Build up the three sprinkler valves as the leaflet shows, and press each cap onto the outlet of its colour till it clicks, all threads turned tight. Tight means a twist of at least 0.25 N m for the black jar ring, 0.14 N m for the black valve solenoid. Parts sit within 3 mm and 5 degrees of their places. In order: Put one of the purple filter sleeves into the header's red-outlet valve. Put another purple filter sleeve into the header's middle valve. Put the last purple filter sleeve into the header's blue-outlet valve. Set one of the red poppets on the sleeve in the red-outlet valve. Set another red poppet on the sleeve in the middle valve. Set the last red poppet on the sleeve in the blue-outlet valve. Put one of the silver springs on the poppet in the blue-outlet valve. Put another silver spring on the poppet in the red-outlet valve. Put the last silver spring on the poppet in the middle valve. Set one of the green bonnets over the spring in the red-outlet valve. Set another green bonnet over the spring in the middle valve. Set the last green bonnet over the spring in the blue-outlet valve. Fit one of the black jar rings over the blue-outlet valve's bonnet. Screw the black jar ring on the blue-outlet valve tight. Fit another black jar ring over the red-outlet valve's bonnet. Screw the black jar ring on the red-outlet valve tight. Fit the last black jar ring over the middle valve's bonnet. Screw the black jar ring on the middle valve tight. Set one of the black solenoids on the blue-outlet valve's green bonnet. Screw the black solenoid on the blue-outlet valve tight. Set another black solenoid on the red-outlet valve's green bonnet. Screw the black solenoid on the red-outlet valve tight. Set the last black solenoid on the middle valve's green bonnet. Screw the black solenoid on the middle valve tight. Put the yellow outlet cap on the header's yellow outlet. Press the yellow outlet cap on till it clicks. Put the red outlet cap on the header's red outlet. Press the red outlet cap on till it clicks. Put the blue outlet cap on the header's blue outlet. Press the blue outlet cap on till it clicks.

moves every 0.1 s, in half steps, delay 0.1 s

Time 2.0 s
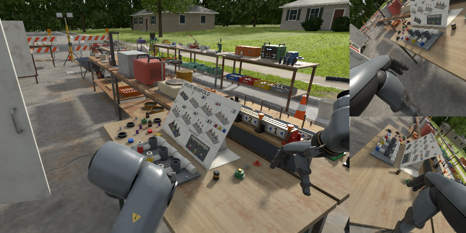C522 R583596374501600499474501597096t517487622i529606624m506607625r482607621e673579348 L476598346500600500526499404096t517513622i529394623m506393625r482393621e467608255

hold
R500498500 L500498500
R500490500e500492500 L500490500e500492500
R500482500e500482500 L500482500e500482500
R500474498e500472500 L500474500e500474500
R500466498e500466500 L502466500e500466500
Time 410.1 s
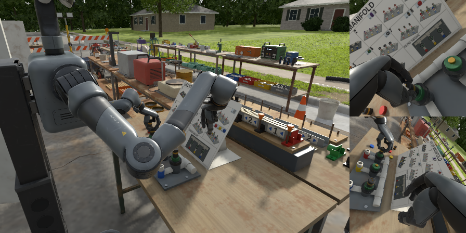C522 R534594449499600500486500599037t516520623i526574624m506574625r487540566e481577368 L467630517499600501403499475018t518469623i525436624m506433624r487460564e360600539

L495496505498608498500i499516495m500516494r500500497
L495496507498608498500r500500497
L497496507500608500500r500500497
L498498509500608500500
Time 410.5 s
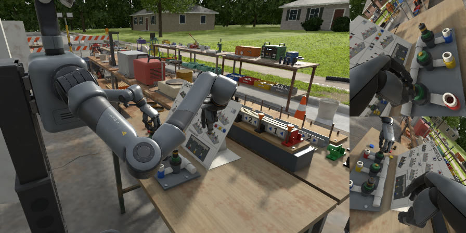C522 R534594449500600500486500599037t516520623i526574624m506574625r487540566e481577368 L466630518500600501416499554017t518468623i525436624m506432625r487460561e362581557

L500496510500608500500t502472488m500517493r500499497e571454533
L502496510500610500500e586478514
L504496509500610500500
L506494509500608502500r500499499
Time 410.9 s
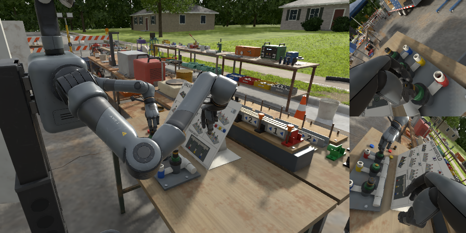C522 R534594449500600500486500599037t516520623i526574624m506574625r487540566e481577368 L466630519501600500472500596017t518468623i525436624m506432625r487459558e374575562

L507494507500606502500
L507494505502586500500
L507494503502562500500r500499499
L507494503502534500500
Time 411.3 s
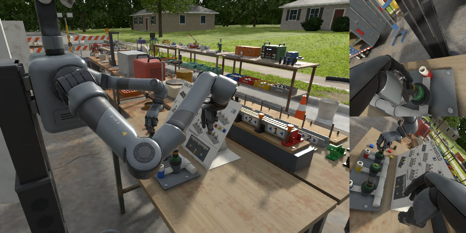C522 R534594449500600500486500599037t516520623i526574624m506574625r487540566e481577368 L467630520500600499545500589017t518468623i525436624m506432625r487458557e396573558

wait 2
Lt501479492i499512496m500513495
Lt500493498i500504499m500505499
Lt500501500i500499500m500499500
L505494503502498500500t500501500i500499500m500499500
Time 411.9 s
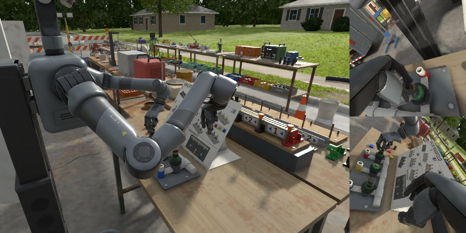C522 R534594449500600500486500599037t516520623i526574624m506574625r487540566e481577368 L467630520500600500549500587019t518469623i525435625m506431625r486457556e398572558

Lt500502500i500499500m500499500
L502496502500494500500t500502500i500499500m500499500
L502498500500478500500t500507500i500496499m500496499r500501502
L500498500500456500500t499510500i501492499m500493498r500501505
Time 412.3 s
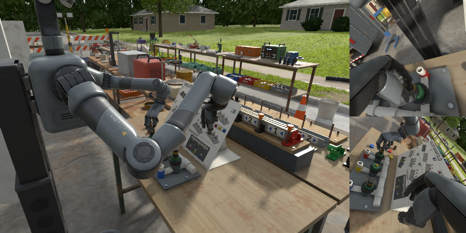C522 R534594449499600500486500599037t516520623i526574624m506574625r487540566e481577368 L468630520500600500545500589024t518471623i525431625m506428626r486457557e396573558

L496500499500426500500i501492499m500494499r500503506
L495500497500402498500i500496500m500499500r500502506
L495500497500394498500i500501500m500503500r500501505
L495500497498394498500r500500504
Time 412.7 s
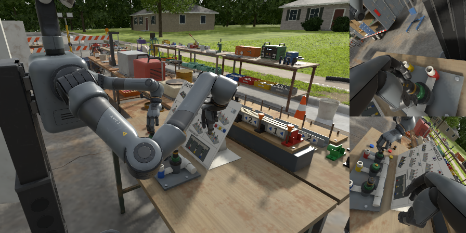C522 R534594449499600500486500599037t516520623i526574624m506574625r487540566e481577368 L467630520500600501486499599040t517480623i526424624m506423624r487460563e379575562

L497502494498392500500m500502500
L499502494500392500500
L501500494500392498500
L503498493500392498500e452572442
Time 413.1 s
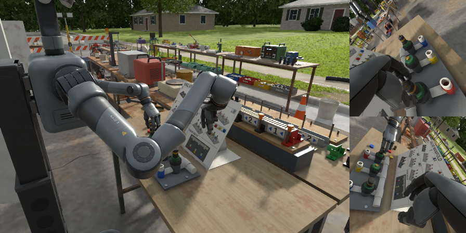C522 R534594449499600500486500599037t516520623i526574624m506574625r487540566e481577368 L467630519499600501418499558038t517480623i526426624m506426624r487460566e362580558

L503500495502392498500
L504500497502390498500
L506500497502390500500
L506502497502392500500
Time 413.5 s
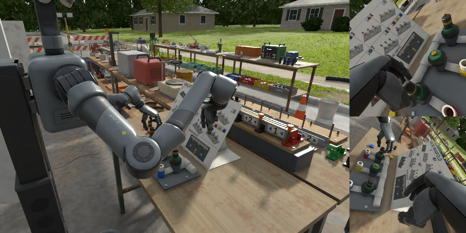C522 R533594449500600500486500599037t516520623i526574624m506574625r487540566e481577368 L467630518500600500402500479038t517480623i526426624m506426624r487460566e361599540

L506502499502392500500
L504502499500394502500
L504500497500414502500e570528428
L502500498502438502500
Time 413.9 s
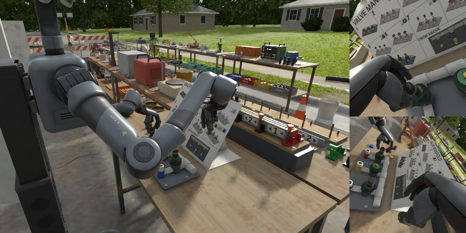C522 R534594449499600500486500599037t516520623i526574624m506574625r487540566e481577368 L469630518500600499446499416038t517480623i526426624m506426624r487460566e374609521

L500500500502466502500
L500500500
hold
hold
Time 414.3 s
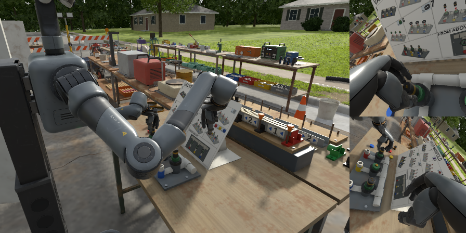C522 R534594449499600500486500599037t516520623i526574624m506574625r487540566e481577368 L469630518499600500465500406038t517480623i526426624m506426624r487460566e378610518

Lt500498500i500502500m500503500
L498500498500498500500t500496500i500504500m500505500
L498500498
L498500498500500500500t500496500i500503500m500505500
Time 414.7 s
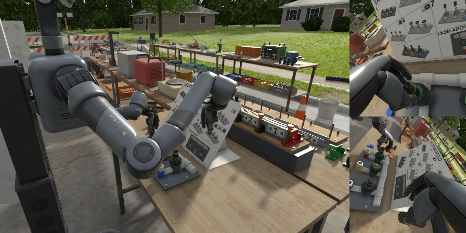C522 R534594449499600500486500599037t516520623i526574624m506574625r487540566e481577368 L469630517499600500466500406033t517478623i526429624m506429624r487460566e378610517

Lt500497500i500503500m500505500
L500500500500502500500t500497500i500503500m500505500
Lt500497501i500503501m500499500
L500500500500506500500t500497500i500503500
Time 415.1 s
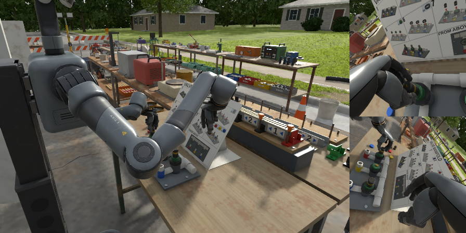C522 R534594449499600500486500599037t516520623i526574624m506574625r487540566e481577368 L468630517499600500465500406025t517474623i525432624m506433625r487460566e378610518

L500500498500524500500t500496500i500504500
L500500500500546500500t500495500i499505500
L498498502500574500500t500498500i500499500e446476567
L494498501500596500500t500491497i500504498m500505498r500500499
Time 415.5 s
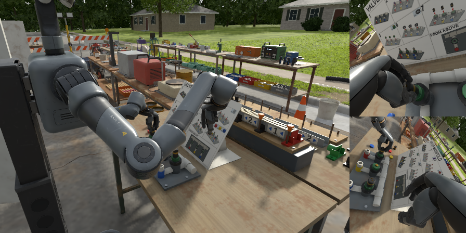C522 R534594449499600500486500599037t516520623i526574624m506574625r487540566e481577368 L469630517499600500442500419022t518471624i525436625m506431625r487460566e371607526

L493500503500606500500t501479493i499508497m500511496r500500497
L493498503500610500500t502470487i499515495m500516494e443434594
L493498505500610500500r500500497e462418599
L495498507498610500500i499515495m500516494r500500497
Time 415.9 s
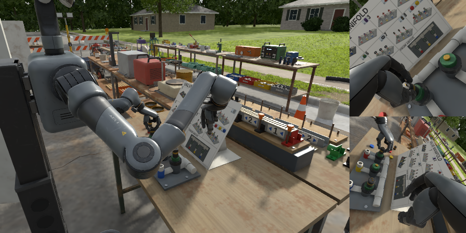C522 R534594449499600500486500599037t516520623i526574624m506574625r487540566e481577368 L467630517499600501401499486018t519468623i525436624m506432624r487460564e359593546

L495496507498608500500t501473489r500500497
L498496509498608500500i499515495r500500497
L498498511498608500500e556430550
L500496510500608500500r500499497e572458527
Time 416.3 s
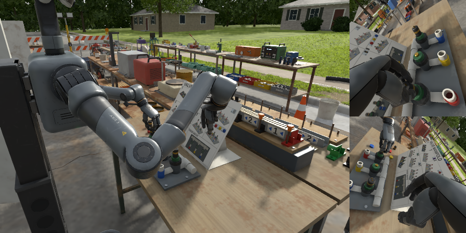C522 R534594449500600500486500599037t516520623i526574624m506574625r487540566e481577368 L466630518499600501423499563017t518468623i525436624m506432624r487460560e366575561

L502496510500610500500e586478512
L504496509498610500500
L508496509500610500500r500499499
L507494507500606500500
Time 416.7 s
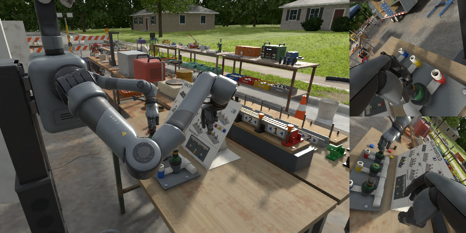C522 R534594449500600500486500599037t516520623i526574624m506574625r487540566e481577368 L466631520501600500494500600017t518468623i525436624m506432624r487459558e386572562

L507494505500586502500
L509494502502562502500r500499499
L507494503502534500500
hold
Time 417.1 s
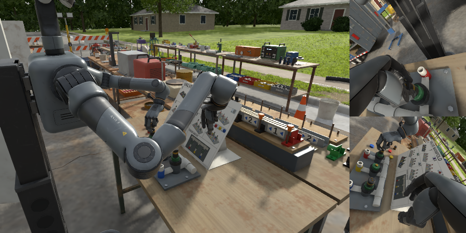C522 R534594449500600500486500599037t516520623i526574624m506574625r487540566e481577368 L467631520500600500549500587017t518468623i525436624m506432624r487458557e398571558

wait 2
Lt500486496i499508498m500509497
Lt499500500i500501500m500501500
L504494501502498500500t500501500i500499500m500499500
Lt500501500i500499500m500499500
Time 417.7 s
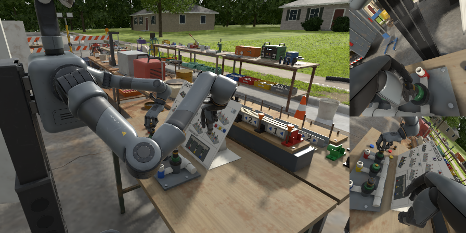C522 R534594449500600500486500599037t516520623i526574624m506574625r487540566e481577368 L467630520500600500551500586020t518469623i525435625m506431625r486457556e399571558

L504496501500498500500t500502499i500499499m500498499
L504498501500494500500t500503499i500498499m500498499
L502498500500478500500t499510500i501493499m500493499r500501504
L500498498500456498500i501492500m500493500r500502506
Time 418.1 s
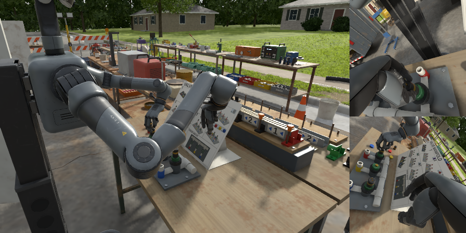C522 R534594449499600500486500599037t516520623i526574624m506574625r487540566e481577368 L468630520500600500547500588026t518471622i526431624m506428624r486457557e397571559

L496500499500426498500t499507501i501493500m500497500r500502508
L494500499500404500500i500499501m500502501e410506521
L493500497498396500500m500504500r500500504
L495502495498392498500m500503500
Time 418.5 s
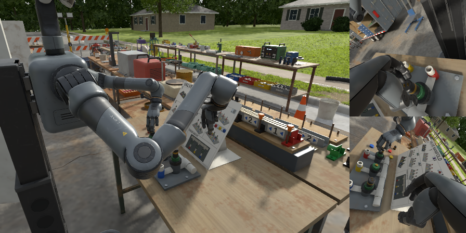C522 R534594449499600500486500599037t516520623i526574624m506574625r487540566e481577368 L467630520500600501489499599039t517480623i526424625m506424625r487460565e380573563

L497502494500394498500
L499500494500396500500i500501500r500500501
L500500492500396498500
L502500491500394498500e449572449
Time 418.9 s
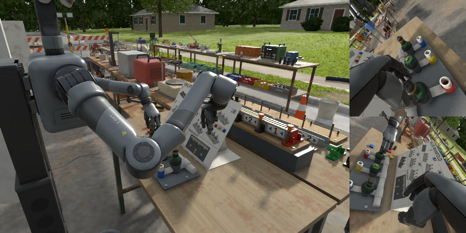C522 R534594449499600500486500599037t516520623i526574624m506574625r487540566e481577368 L467630519499600501421499561038t517480624i526426625m506426624r487459566e363577560

L503500495500392498500e468594427
L504500497500390498500
L504500497502390498500
L506502499502390500500
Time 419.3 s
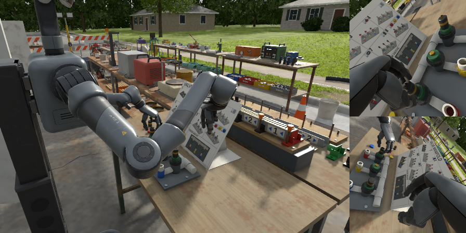C522 R533594449499600500486500599037t516520623i526574624m506574625r487540566e481577368 L467630518500600499401500484038t517480624i526426625m506426624r487459567e360597543

L506502499502390502500
L506500499502394502500e575550412
L504500499502412502500
L502500500502436502500
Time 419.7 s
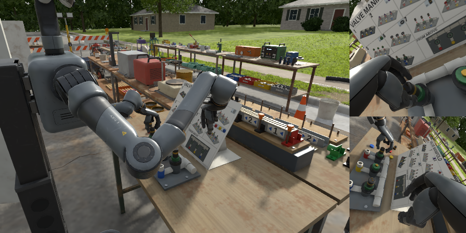C522 R534594449499600500486500599037t516520623i526574624m506574625r487540566e481577368 L469630518500600500442500418038t517480624i526426625m506426624r487459567e374608525

L500502498500464502500
hold
hold
hold
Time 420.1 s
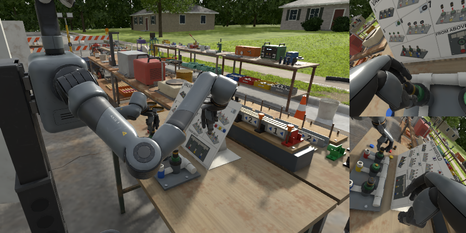C522 R534594449500600500486500599037t516520623i526574624m506574625r487540566e481577368 L469630517499600500462500407038t517480624i526426625m506426624r487459567e378609520

Lt500498500i500503500m500502500
L498500500500498500500t500495500i499506500m500505500
hold
Lt500496500i499506500m500505500
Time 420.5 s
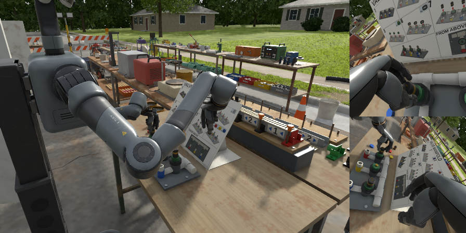C522 R534594449499600500486500599037t516520623i526574624m506574625r487540566e481577368 L469630517499600500463500407031t517477624i526430625m506429624r487459567e378609520

L500498502500502500500t500496500i499506500m500505500
Lt500496500i499506500m500505500
L500500500t500496500i499506500m500505500
L500500498500504500500t500496499i500504499m500502499
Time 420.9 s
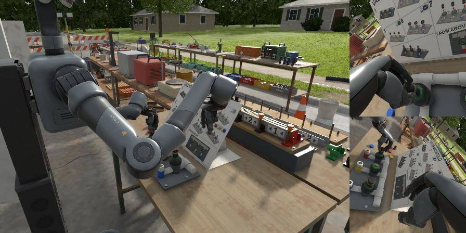C522 R534594449499600500486500599037t516520623i526574624m506574625r487540566e481577368 L469630518499600500462500407023t517474624i525436625m506434625r487459567e377609520

L500500498500520500500t501483495i499509497m500507497r500500498
L500500498500540500500t503472490i499514494m500513494r500500497e471488540
L498500498500566500500t503469488i499516494m500515494
L496500501500586500500t504469488i499517494m500516493r500500497
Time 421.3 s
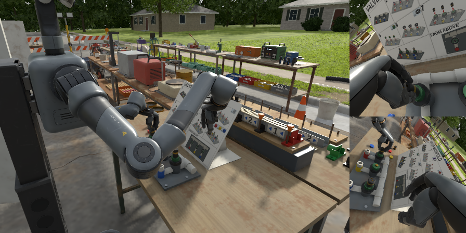C522 R534594449499600500486500599037t516520623i526574624m506574625r487540566e481577368 L469630517499600501443500418019t517472623i525438625m506435624r487459564e371606528

L496498501500592500500r500500497
L494498503500594500500e448444581
L495500505500594500500r500500497
L497500505500594500500
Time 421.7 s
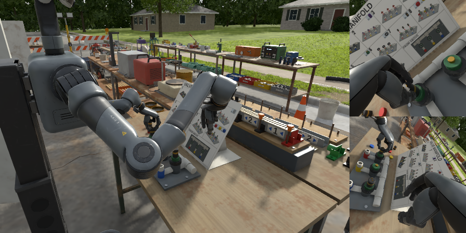C522 R534594449499600500486500599037t516520623i526574624m506574625r487540566e481577368 L468630517499600501403499475018t517471623i525438625m506435624r487459561e361595545

L497500505498594500500
L497500507498594500500t503470488r500499497
L500500508498594500500
L500500508500590502500
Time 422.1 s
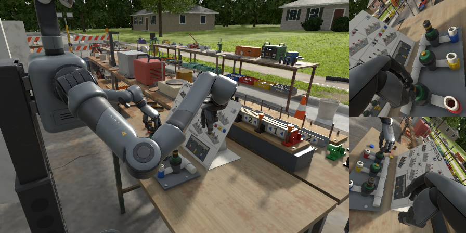C522 R534594449500600500486500599037t516520623i526574624m506574625r487540566e481577368 L467631518499600501407499537018t517471623i525437625m506435624r487459559e361582557

L502500508500572500500
L503498507498552500500r500499499
L503498506500530500500
hold
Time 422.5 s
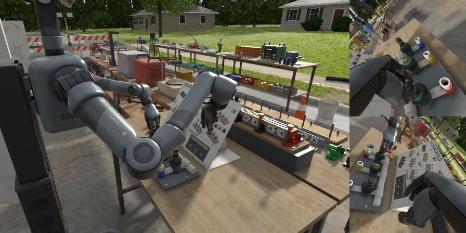C522 R534594449500600500486500599037t516520623i526574624m506574625r487540566e481577368 L467631518500600500440500580018t517471623i525437625m506435624r487458557e370572563

L503498506
hold
L503498506500504500500
L503498506500526500500
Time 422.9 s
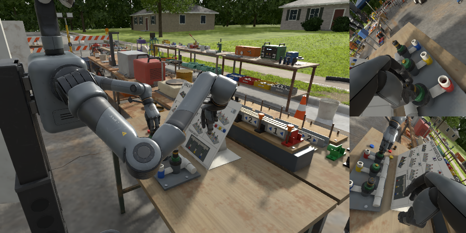C522 R534594449499600500486500599037t516520623i526574624m506574625r487540566e481577368 L467631518500600500443500583018t517471623i525437625m506435624r486457556e371572564

L503498507500548500500
L503498507502558500500
L503496507502558500500
L503496506500536500500
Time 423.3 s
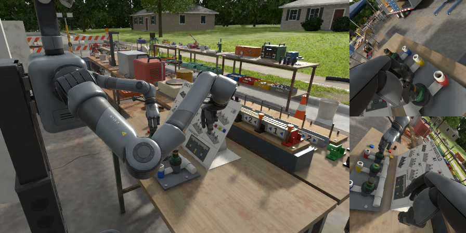C522 R534594449500600500486500599037t516520623i526574624m506574625r487540566e481577368 L467631519500600500476500597018t518471623i525437625m506435624r486457556e381571563

L505496505500512500500
hold
L503496506502500500500
L505496505502504500500
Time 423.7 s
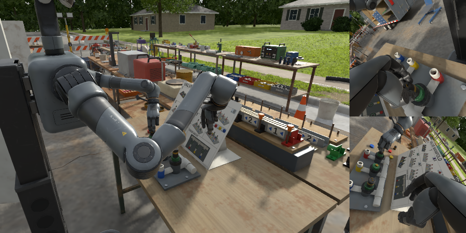C522 R533594449500600500486500599037t516520623i526574624m506574625r487540566e481577368 L467631519500600500487500599018t518471623i525437625m506435624r486457556e382571563

L505496505502526500500
L505496507502548500500
L505496507500558500500
L505494507500556500500
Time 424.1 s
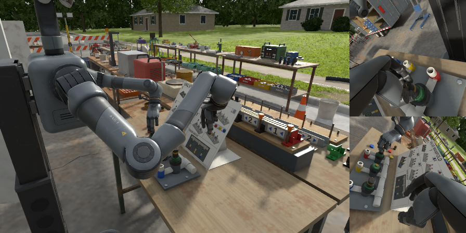C522 R533594449500600500486500599037t516520623i526574624m506574625r487540566e481577368 L467631519500600500511500599018t518471623i525437625m506435624r486457556e390571561

L505494505502536500500
Lt502471489i499518493
hold
hold
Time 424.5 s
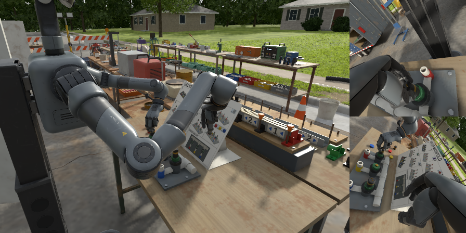C522 R534594449500600500486500599037t516520623i526574624m506574625r487540566e481577368 L467631519500600500533500595018t517470623i525437625m506435625r486457556e394571560

L505494505502526500500
L505494505502552500500
L505496505502560500500
L505494505502558500500
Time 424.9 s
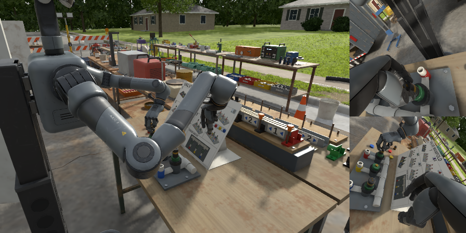C522 R534594449500600500486500599037t516520623i526574624m506574625r487540566e481577368 L467631520500600500555500584018t517470623i525437625m506434625r486457556e401570557

L503494504502536500500
hold
L503494504
L503494504500502500500
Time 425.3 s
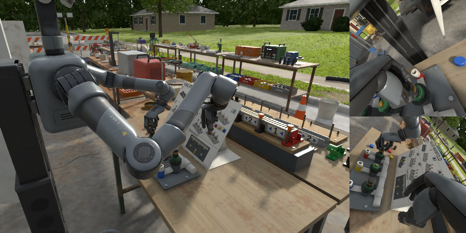C522 R534594449499600500486500599037t516520623i526574624m506574625r487540566e481577368 L467631520500600500572500570018t517470623i525437625m506435625r486457556e404569556

hold
L503494504502500500500
hold
L503494504502504500500
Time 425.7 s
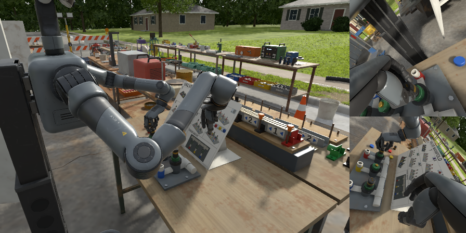C522 R534594449499600500486500599037t516520623i526574624m506574625r487540566e481577368 L467631520500600500572500569018t517470623i525437625m506434625r486457556e405569556

L503496504502522500500e522484496
L504496501502542500500e538462495
L504496501502552500500e546454493
L502498502500552500500e543456492
